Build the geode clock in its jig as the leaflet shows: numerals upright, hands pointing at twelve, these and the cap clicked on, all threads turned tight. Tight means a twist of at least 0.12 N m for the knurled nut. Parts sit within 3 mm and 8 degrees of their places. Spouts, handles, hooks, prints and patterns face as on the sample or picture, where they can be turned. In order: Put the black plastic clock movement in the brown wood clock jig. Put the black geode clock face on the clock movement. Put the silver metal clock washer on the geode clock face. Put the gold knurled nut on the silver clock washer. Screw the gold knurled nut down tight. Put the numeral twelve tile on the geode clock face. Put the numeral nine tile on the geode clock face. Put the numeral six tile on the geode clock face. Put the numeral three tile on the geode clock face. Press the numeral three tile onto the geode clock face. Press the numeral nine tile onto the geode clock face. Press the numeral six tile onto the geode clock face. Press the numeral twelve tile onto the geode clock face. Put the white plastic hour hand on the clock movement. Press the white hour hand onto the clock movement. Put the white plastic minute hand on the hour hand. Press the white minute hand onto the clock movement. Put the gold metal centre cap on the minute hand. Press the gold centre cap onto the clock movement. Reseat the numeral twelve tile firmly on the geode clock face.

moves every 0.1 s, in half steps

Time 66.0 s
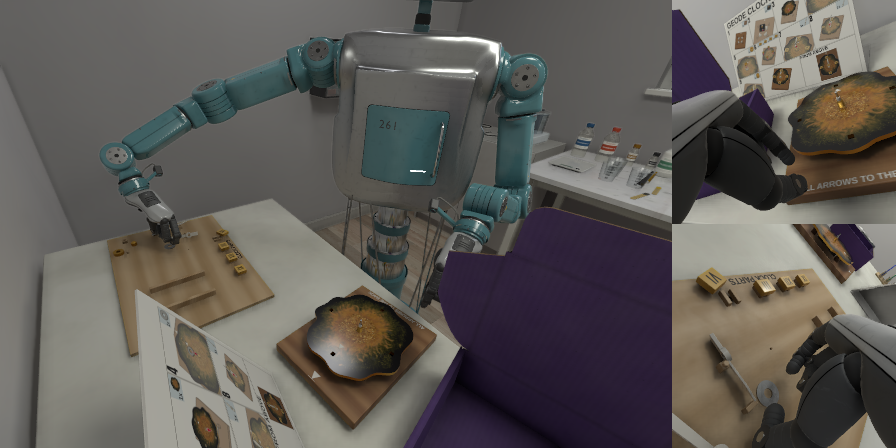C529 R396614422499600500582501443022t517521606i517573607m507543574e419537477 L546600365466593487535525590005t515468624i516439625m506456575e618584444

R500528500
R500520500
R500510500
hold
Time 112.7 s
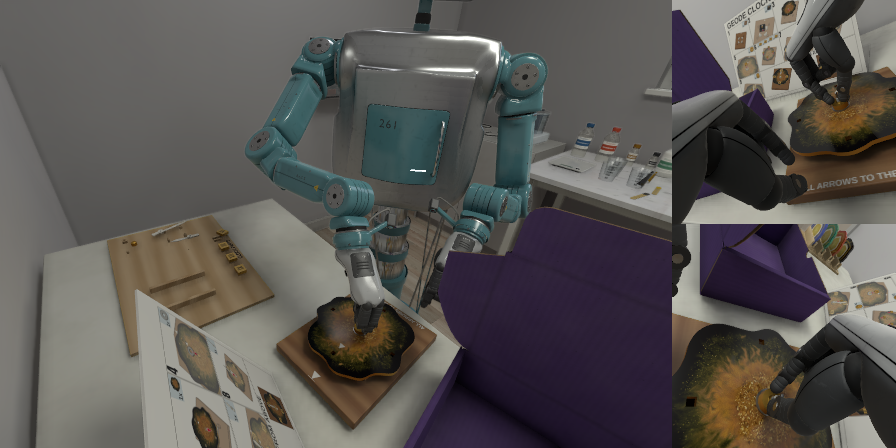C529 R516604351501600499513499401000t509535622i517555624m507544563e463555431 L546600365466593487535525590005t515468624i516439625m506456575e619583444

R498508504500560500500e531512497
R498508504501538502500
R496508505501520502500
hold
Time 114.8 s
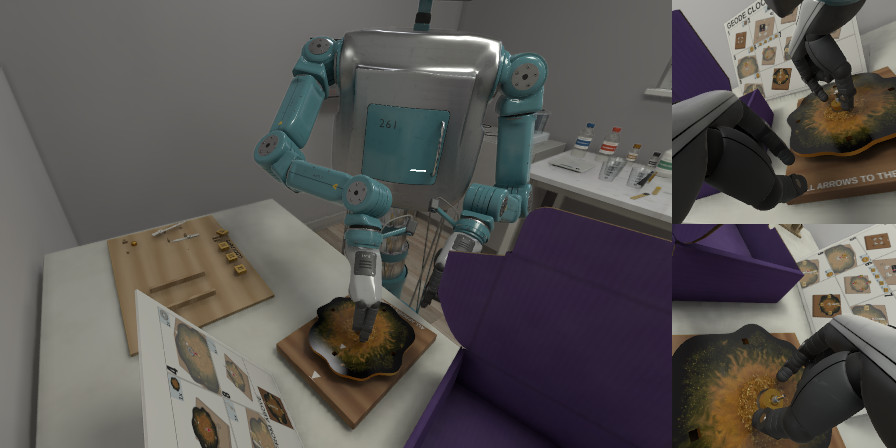C529 R516604351500600498489498401021t517521624i515571626m506543574e468557430 L546600365466593487535525590005t515468624i516439625m506456575e619583444

hold
Rt499501500
hold
Rt500499500i500501500
R498496501t500498500
R496490505503502501500
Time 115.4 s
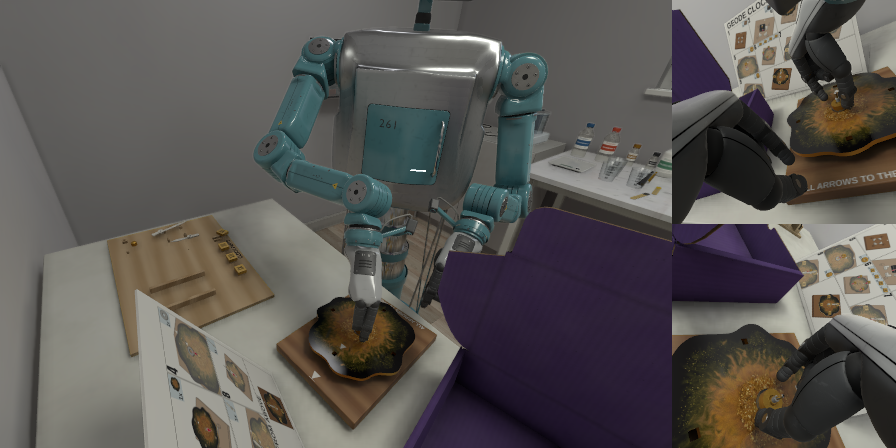C529 R515603351500600499489499401021t515522625i515572626m506543574e468557430 L546600365466593487535525590005t515468624i516439625m506456575e619583444

R495476503
R498462501
R496456505501498502500
R488456510499496503500
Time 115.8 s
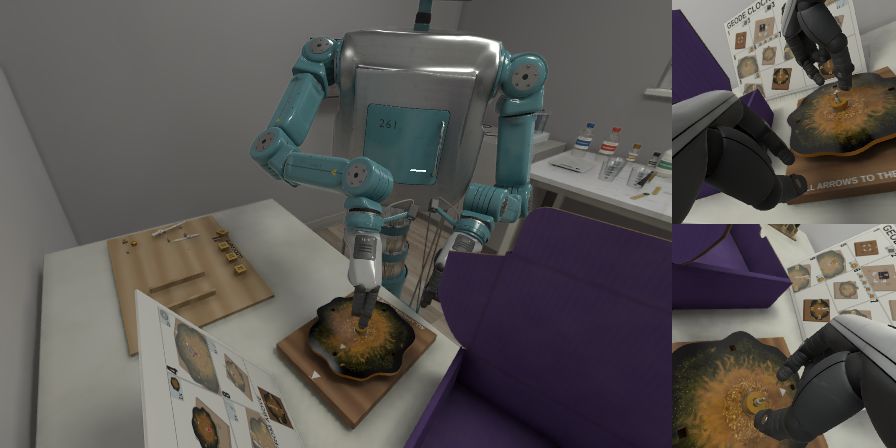C529 R514595352499600500489500401022t515521625i515572626m506543574e467555429 L546600365466593487535525590005t515468624i516439625m506456575e619583444

R471466521500492504500
R455480534501488509500
R439492549500482512500
R425498561501478513500e414490548
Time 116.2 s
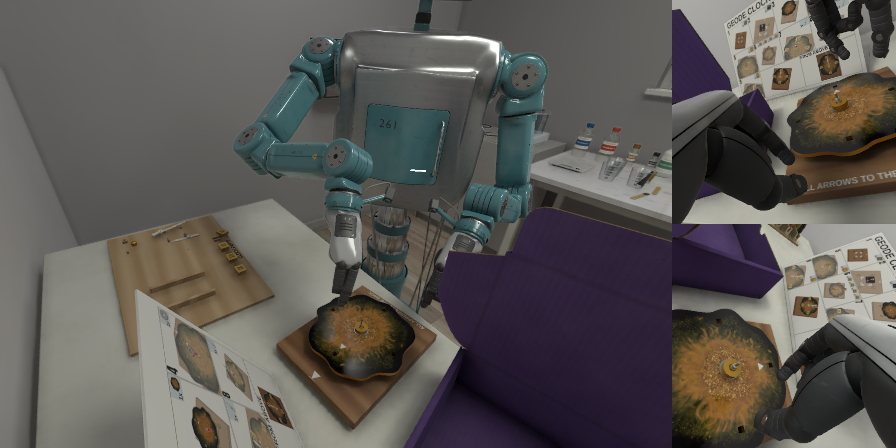C529 R503591360493600499500499400022t515521625i515572626m506543574e456554434 L546600365466593487535525590005t515468624i516439625m506456575e619583444

R413500571501474516500
R407500574500472519500
R405502578499472517500
R404502576499472517500
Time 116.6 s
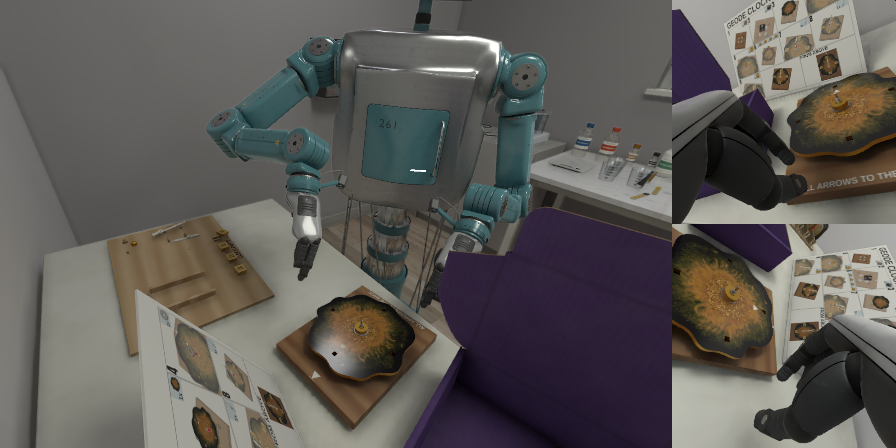C529 R483591376480598495520499402022t515521625i515572626m506543574e436550450 L546600365466593487535525590005t515468624i516439625m506456575e619583444

R404502576498472518500
R404500576496472517500
R405500578495472515500
R405502578494472516500
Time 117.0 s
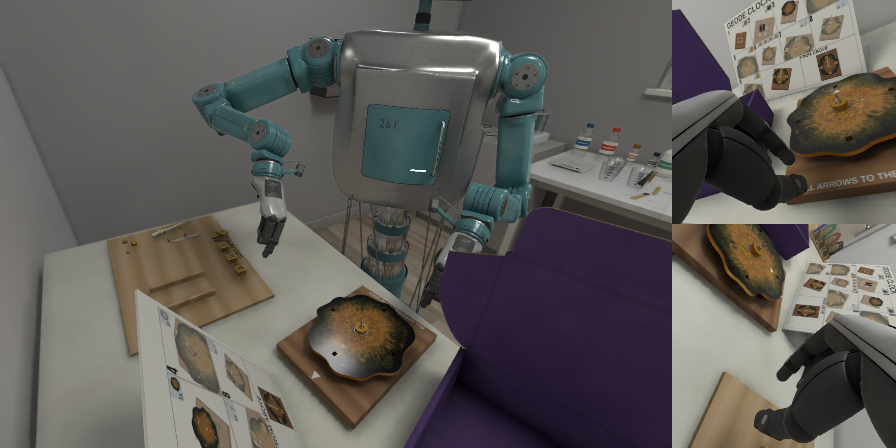C529 R462591392470594486541499409022t515521625i515572626m506543574e420538472 L546600365466593487535525590005t515468624i516439625m506456575e619583444

R406508575494474516500
R413514571494476513500
R427524559495480510500
R441534548495482510500
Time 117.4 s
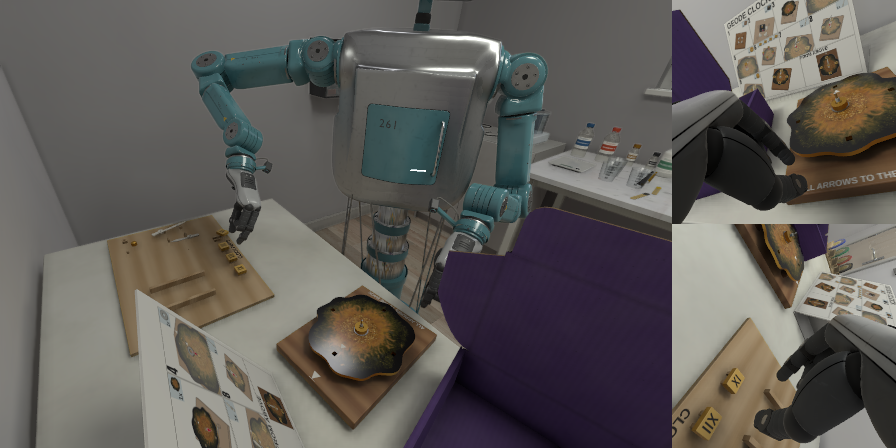C529 R445595406465590476556500417022t515521625i515572626m506543574e414522492 L546600365466593487535525590005t515468624i516439625m506456575e619583444

R459540532497488507500
R476538518498494504500
R489530509
R498522504
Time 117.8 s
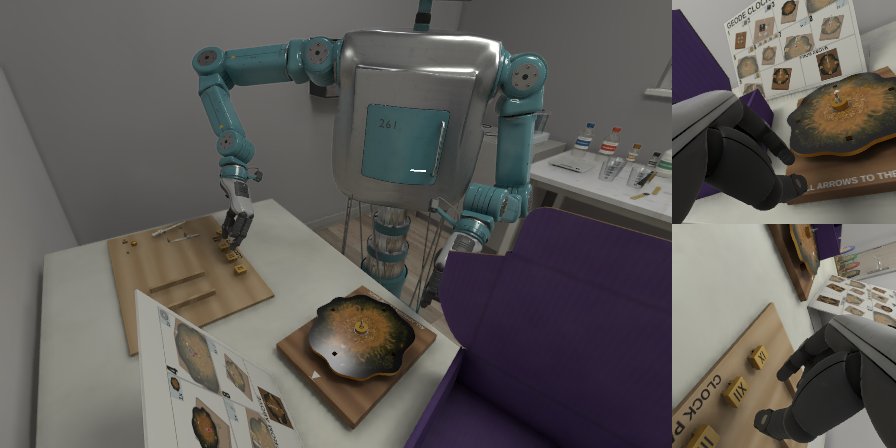C529 R440602410463589473560500420022t515521625i515572626m506543574e414519496 L546600365466593487535525590005t515468624i516439625m506456575e619583444

R500512500500500500500
hold
hold
hold
R502506499
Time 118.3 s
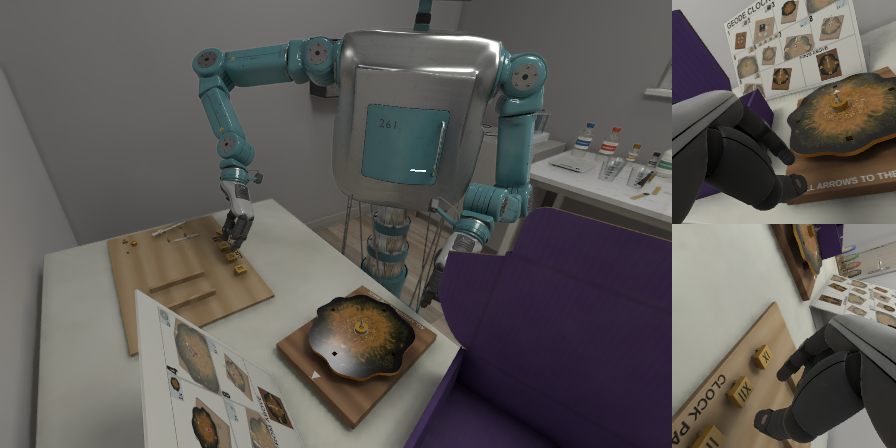C529 R440603410463589473560500420022t515521625i515572626m506543574e414520495 L546600365466593487535525590005t515468624i516439625m506456575e619583444

R502512499
R503520501
R503526501
R501528502
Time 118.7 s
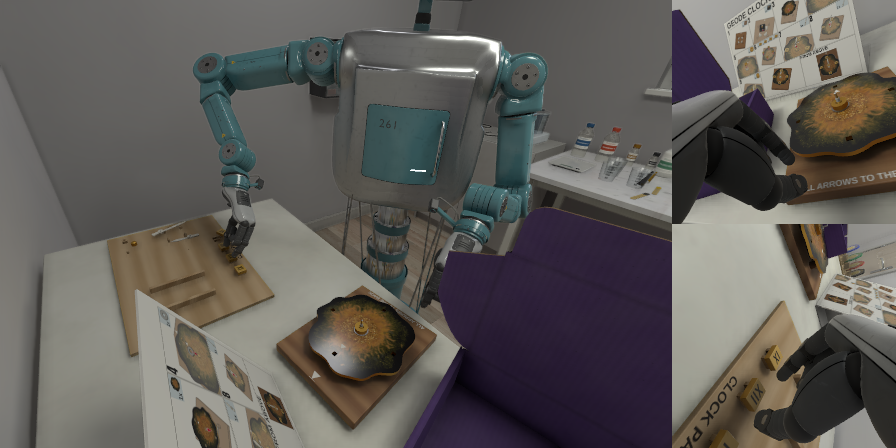C529 R440608410463589473560500420022t515521625i515572626m506543574e415523494 L546600365466593487535525590005t515468624i516439625m506456575e618583444

R500528500
R500522500
R500514500
R500508500
